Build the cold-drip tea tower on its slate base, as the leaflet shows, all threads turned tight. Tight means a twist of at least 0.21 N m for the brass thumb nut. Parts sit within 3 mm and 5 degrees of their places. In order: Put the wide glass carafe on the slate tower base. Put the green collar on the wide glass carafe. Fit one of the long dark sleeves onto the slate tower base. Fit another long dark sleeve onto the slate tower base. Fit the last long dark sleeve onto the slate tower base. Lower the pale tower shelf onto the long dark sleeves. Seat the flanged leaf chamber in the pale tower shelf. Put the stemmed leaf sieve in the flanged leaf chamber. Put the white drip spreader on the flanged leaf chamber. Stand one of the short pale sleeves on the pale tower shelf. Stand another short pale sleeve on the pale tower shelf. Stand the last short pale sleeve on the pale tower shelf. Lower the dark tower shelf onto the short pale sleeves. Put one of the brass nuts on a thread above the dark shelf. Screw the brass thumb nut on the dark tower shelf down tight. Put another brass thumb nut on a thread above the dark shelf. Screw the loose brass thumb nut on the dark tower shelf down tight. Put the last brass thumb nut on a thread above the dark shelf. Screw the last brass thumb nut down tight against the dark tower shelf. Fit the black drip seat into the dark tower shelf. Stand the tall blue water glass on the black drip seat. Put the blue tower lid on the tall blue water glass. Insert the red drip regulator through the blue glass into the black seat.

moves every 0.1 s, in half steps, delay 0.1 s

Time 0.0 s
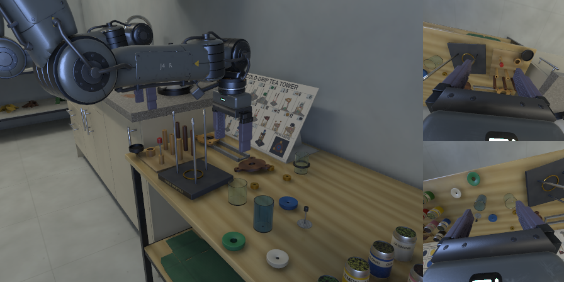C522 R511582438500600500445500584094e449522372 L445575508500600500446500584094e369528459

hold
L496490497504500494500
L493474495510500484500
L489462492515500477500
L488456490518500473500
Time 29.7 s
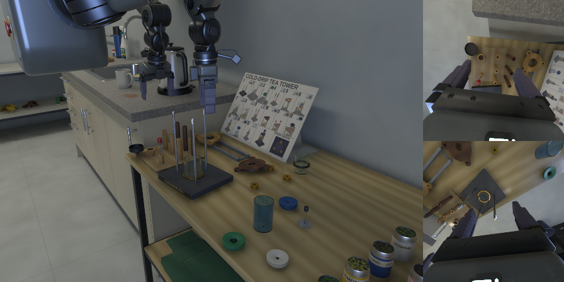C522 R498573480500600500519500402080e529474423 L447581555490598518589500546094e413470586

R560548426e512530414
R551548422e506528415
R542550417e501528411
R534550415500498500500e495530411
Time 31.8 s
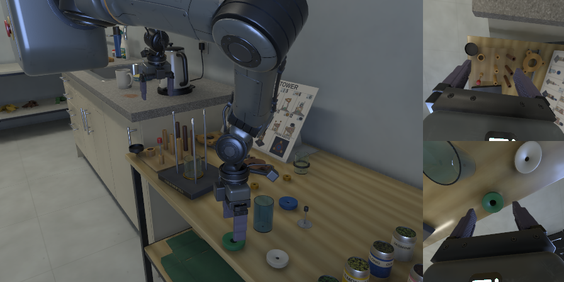C522 R511627413500600500522500402080e515507357 L447581555490598518589500546094e413470586

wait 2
R499522503499500498500
R499544503
R499550503e506530517
R500542500
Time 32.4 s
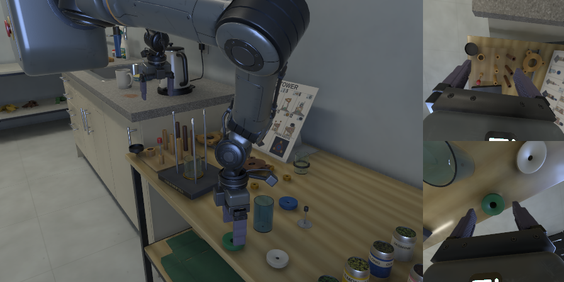C522 R511632413500600500522500402080e516509359 L447581555490598518589500546094e414470586

R499526498
hold
hold
R500498500500498500473
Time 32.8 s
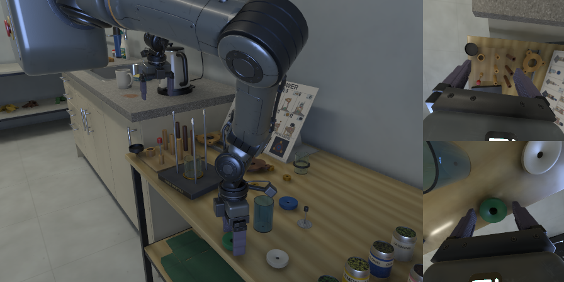C522 R511638413500600500522500402080e516513361 L447581555490598518589500546094e414470586

hold
R500500500500500500500
hold
hold
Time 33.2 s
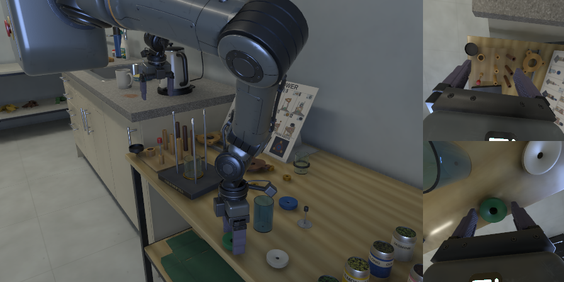C522 R511637413500600500522500403061e516513361 L447581555490598518589500546094e414470586

hold
hold
hold
R500500500500500500495
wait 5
R499476503
R498448505
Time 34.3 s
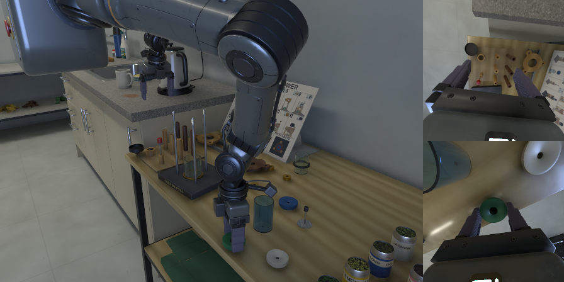C522 R510637413500600500522500403057e516513361 L447581555490598518589500546094e414470586

R496428515
R490420529
R482420551
R476424565500502500500
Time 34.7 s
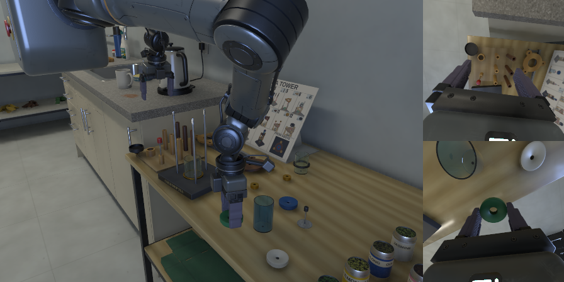C522 R508619420501600500522500402057e516507358 L447581555490598518589501546094e414470586

R474426575
R475430577e546484576
R473432577
R473432577
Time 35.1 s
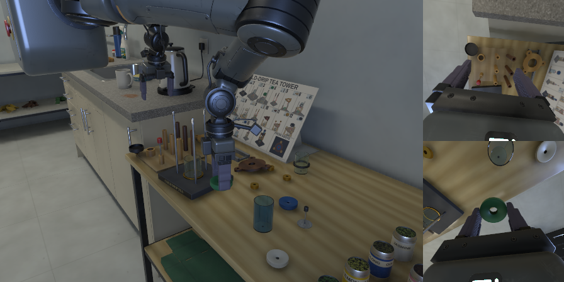C522 R502602437501600500522500402057e525504373 L447581555490598518589500546094e414470586

R471432578499502503500e541454602
R473430577e535430610
R475430577e521422612
R472432576e509424605
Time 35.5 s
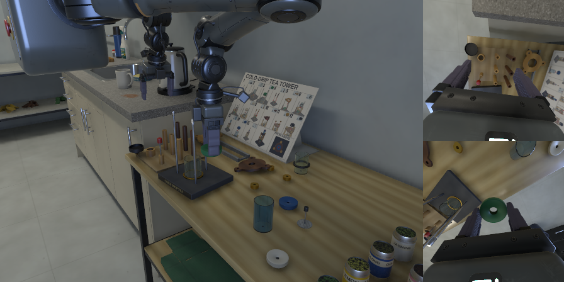C522 R497589452500600500521500402057e531495390 L447581555490598518589500546094e414470586

R472432576500502500500e498420597
R473430577e488422590
R473430577e483434579
R473432577e475432572
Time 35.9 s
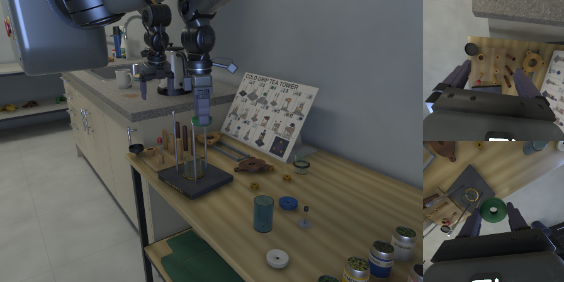C522 R491574469501600500520500402057e531478412 L447581555490598518589500546094e414470586

R473434577e465428570
R472440580e466444568
R473468577501502502500e472476567
R477502567
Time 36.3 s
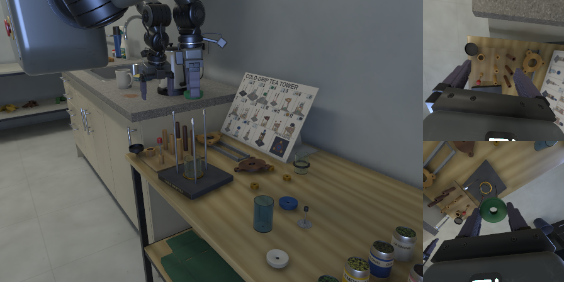C522 R484560488500600500519500402057e523463432 L447581555490598518589500546094e414470586

R484532545
R491554527
R497564512
R500566504
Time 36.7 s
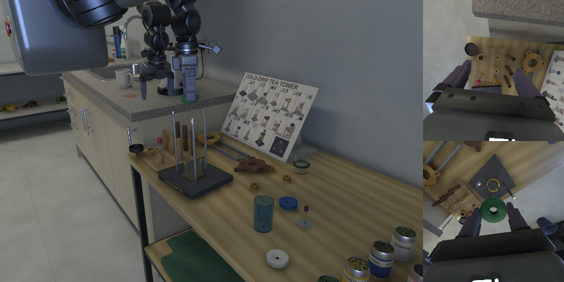C522 R482570495500600500519500402057e522470442 L447581555490598518589500546094e414470586

R500566500
R500568500
R502568499
R502566499
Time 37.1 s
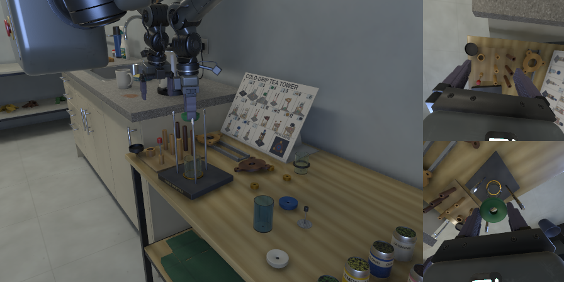C522 R482585495500600500519500402057e523480445 L447581555490598518589500546094e414470586

R499564498
R500566500
R500566500
R500564500
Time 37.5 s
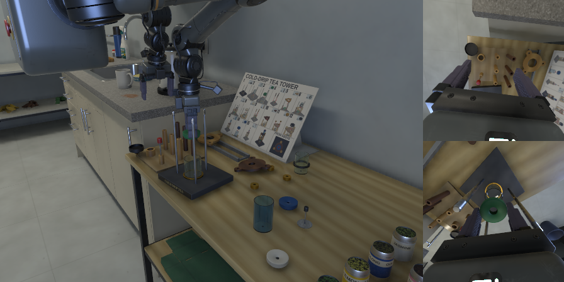C522 R482600495500600500519500402057e523491448 L447581555490598518589500546094e414470586

R500562500
R500554500
R500536500
R502520499
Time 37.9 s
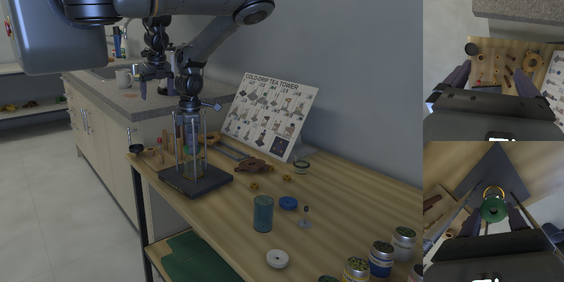C522 R482612495500600500519500402057e522499450 L447581555490598518589501546094e414470586

R502510499
R500508500
hold
hold
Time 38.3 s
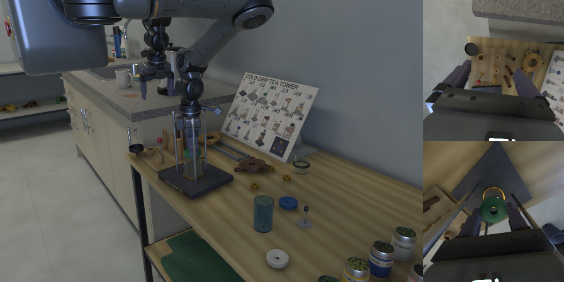C522 R482614495500600500519500402057e521501450 L447581555490598518589500546094e414470586

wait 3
R498502501
R497506499
R497508499499500498500
R499508498
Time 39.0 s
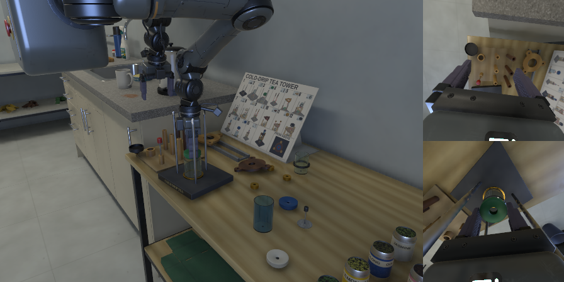C522 R482614495500600500519500402057e521501450 L447581555490598518589500546094e414470586

R500510500
R500510500
R500510500
R500508500
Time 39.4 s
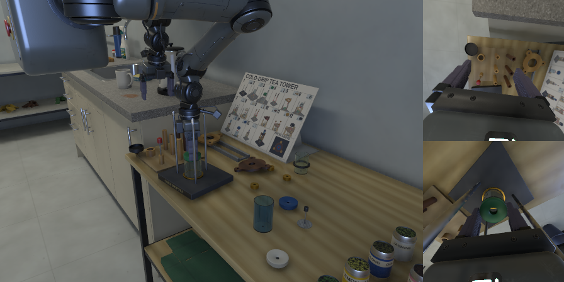C522 R482617495501600500519500402057e521503451 L447581555490598518589500546094e414470586

R500506500
hold
hold
R500500500
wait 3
R500500500500500500510
R500500500500500500507
hold
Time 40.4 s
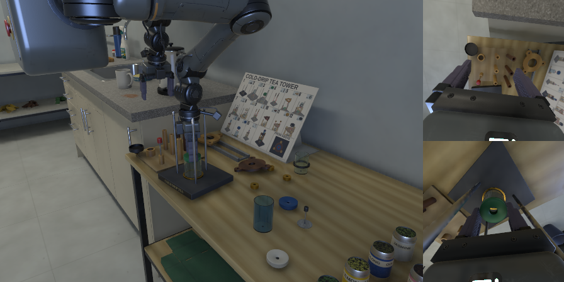C522 R482617495501600500519500402057e521503451 L447581555490598518589500546094e414470586

hold
hold
hold
R500492500 L506504499495500498460
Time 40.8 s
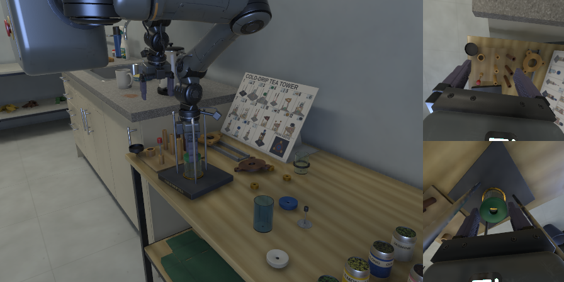C522 R482617495501600500519500402064e521503451 L447581555490598518589500546094e414470586

R500472500 L518512496485498492460
R500448500 L529518495475496485460e442540532
R500430500 L535522494471496481500e429558537
R500420500 L535522494469496482460e429562532
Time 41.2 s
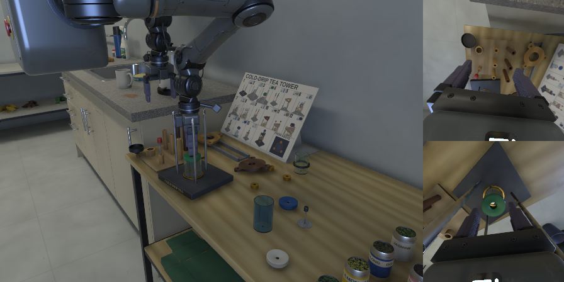C522 R482609495501600500519500402064e521499450 L451584554497600505588500548085e407474590

R500416500 L537522493469498482466e434556525
R500416500 L538522495469498482500
R500416500 L538520495469496482500
R503416496 L537518493468496480500
